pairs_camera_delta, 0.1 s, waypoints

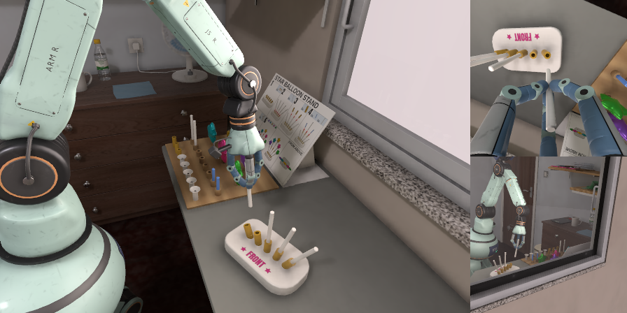R 33 64 749, 10 90 42, -19 -39 90, 5, tips 0 -9 146, 9 5 147, -10 5 146. Base. Camera 652, 3 -83 -56

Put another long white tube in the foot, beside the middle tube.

position x=+9 y=+30 z=-23 rotation rx=-0.6 ry=+0.0 rz=-0.4 grip=-5 thumb thumb_x=+0 thumb_y=+7 thumb_z=-4 index index_x=-11 index_y=-6 index_z=-6 middle middle_x=+11 middle_y=-6 middle_z=-6 | base forward=+0 left=+0 turn_left=+0.0
